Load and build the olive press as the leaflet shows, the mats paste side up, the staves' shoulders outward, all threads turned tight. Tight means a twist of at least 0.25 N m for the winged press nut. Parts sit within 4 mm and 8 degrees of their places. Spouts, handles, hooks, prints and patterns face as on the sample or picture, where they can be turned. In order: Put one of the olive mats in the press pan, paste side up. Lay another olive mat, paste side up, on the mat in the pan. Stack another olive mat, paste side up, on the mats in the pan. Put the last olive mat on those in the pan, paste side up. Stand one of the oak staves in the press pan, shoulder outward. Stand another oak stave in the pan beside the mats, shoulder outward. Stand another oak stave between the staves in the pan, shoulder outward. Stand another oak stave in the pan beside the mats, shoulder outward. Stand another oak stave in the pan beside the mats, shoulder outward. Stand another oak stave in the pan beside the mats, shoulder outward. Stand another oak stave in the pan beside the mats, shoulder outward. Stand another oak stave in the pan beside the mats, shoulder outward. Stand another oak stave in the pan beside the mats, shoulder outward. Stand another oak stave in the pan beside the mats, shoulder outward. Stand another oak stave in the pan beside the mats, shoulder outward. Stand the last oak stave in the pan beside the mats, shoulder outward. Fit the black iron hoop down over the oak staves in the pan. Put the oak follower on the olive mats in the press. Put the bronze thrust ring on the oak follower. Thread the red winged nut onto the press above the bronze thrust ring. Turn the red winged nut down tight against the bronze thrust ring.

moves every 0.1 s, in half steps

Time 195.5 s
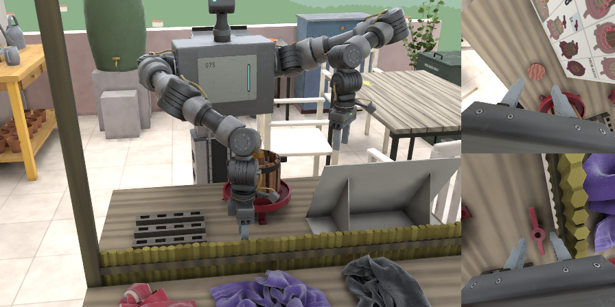C524 R508689517500600500508500400046e464595552 L592649589500600501439500420056e634558627

hold
hold
hold
R497508499
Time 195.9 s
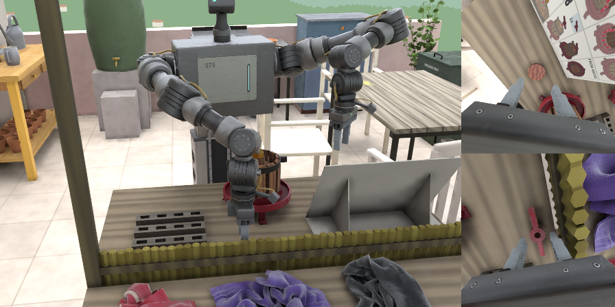C524 R508690516500600500508500400046e464595552 L592649589500600500439500420056e635558627

R496520500500502500500
R497532502
R498538501500502500500
R498534501
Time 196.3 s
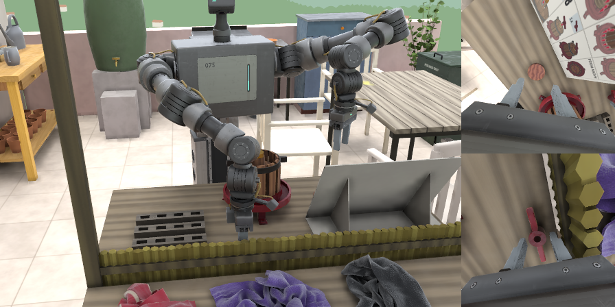C524 R508695516500600500507500400046e465599552 L592649589500600500439500420056e635558627

R498526501
R501516502
hold
R500500500
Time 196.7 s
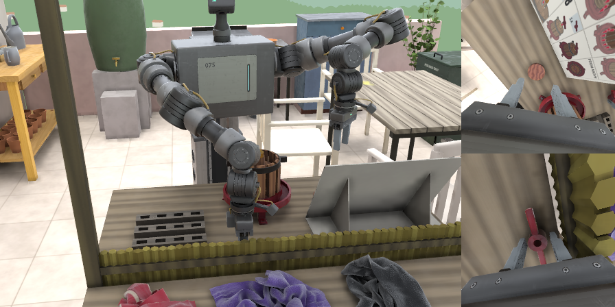C524 R508699517500600500507500400046e465602553 L592649589500600500439500420056e635558627

R498498501500500500460
R498498501500500500460
R500500500500500500460
hold
hold
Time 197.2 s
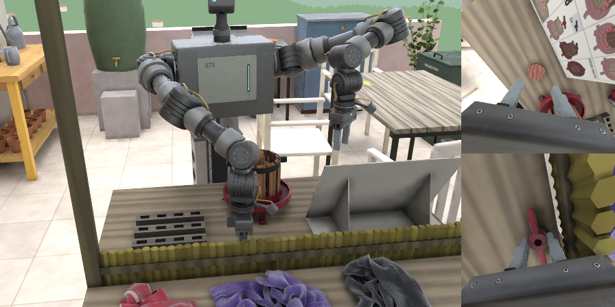C524 R508699517500600500507500400035e465601553 L592649589500600500439500420056e635558627

hold
R500484500
R499464503
R503434517500498500500
R507412535500496500500
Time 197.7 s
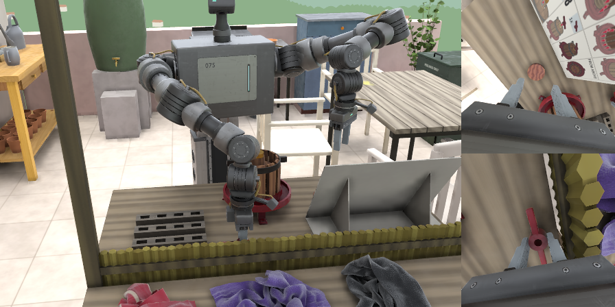C524 R508695517500600500507500400035e463596552 L592649589500600500439500420056e635558627

R511402554500494500500
R513404566500494500500
R516408574500494500500
R515412577501494502500
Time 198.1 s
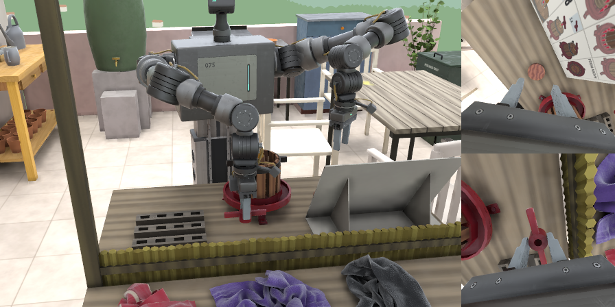C524 R511674530500600499512499401035e457582551 L592649589500600500440500420056e635558627

R514414580501494502500e493432511
R515414581503494501500e500418521
R516416583502494499500e502420524
R517416585500494500500e505430525
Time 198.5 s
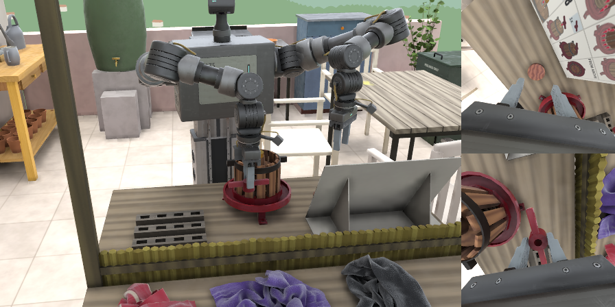C524 R513659543500600500515500401035e456567554 L592649589500600500440500420056e635559627

R517418585500494500500e508428530
R517420585501494502500e513420539
R517424588503494501500e514428540
R520428593502492499500
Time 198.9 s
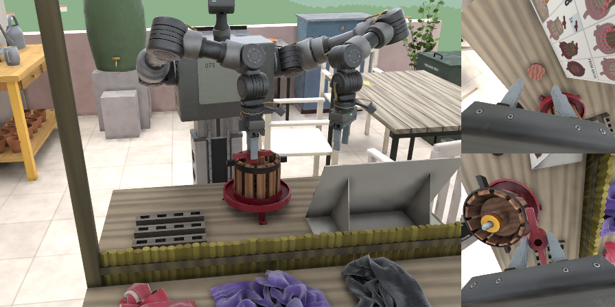C524 R517642562500600500520500402035e459552561 L592649589500600500439500420056e635558627

R521440599500494500500
R520458602500494500500
R518492589501494502500
R514522571
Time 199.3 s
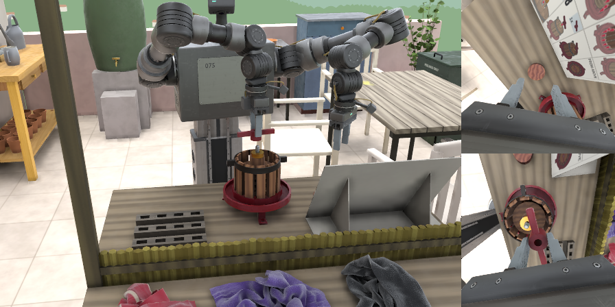C524 R521633580500600499524499403035e464546567 L592649589500600500439500420056e634558627

R508536542503498501500
R504532514
R498518501
hold
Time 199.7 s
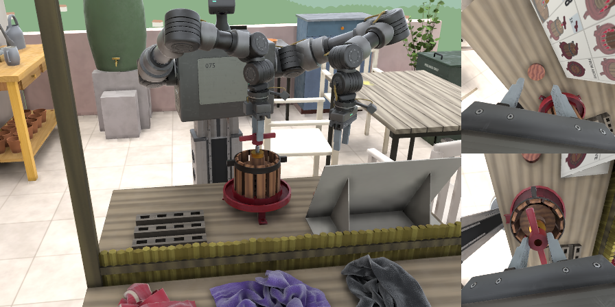C524 R523640587499600500525501403035e468550566 L592649589500600500439500420056e635558627

hold
hold
hold
R501502502499498498500
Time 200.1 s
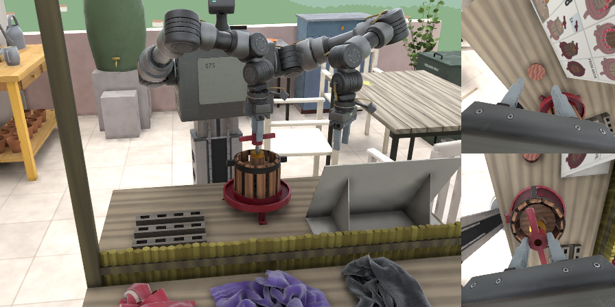C524 R522640587499600500525500403035e468550566 L592649589500600500439500420056e635558627

R499506503
R500510504500498500500
R499510503500498500500
R501510502
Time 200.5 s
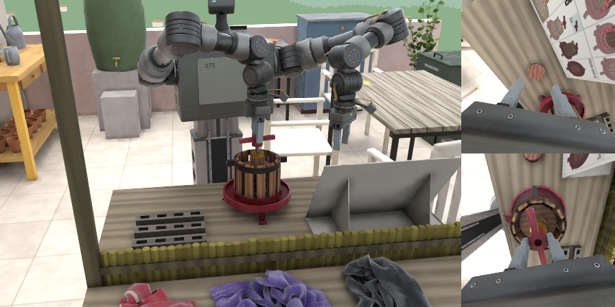C524 R522642587500600500527500404035e469551565 L592649589500600500439500420056e635558627

R500508500500506500500
R498504501500542500500
R498502501500580500500
R498502501500602500500
